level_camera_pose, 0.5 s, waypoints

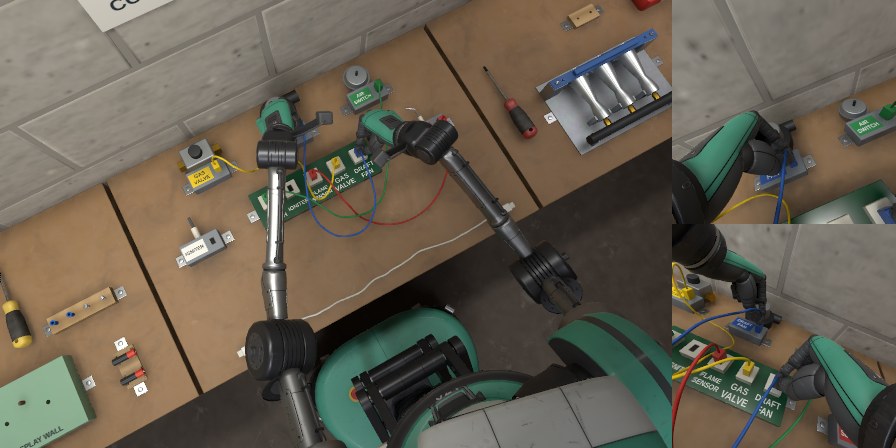R 53 1001 382, -31 94 -14, -48 -3 88, 0, tips 15 38 125, 17 49 125, 7 45 62, -10 43 56, -22 42 51. L -81 999 435, 30 94 19, 47 2 -88, 0, tips 16 -39 125, 18 -51 126, 6 -45 63, -10 -43 56, -22 -42 51. Base. Camera 1070, 0 98 21, 100 0 0
R513750346469594486452497588000t500500500i500500500m500500500r500500500l500500500 L480750359530594519547502412000t500500500i500500500m500500500r500500500l500500500 B500500500

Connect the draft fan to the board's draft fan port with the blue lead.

R514746346469594488452496588015t500488499i498519500m500499511r500498507l501497508 L478746358527594520548505412015t499515499i497484500m500501511r500502506l500502505
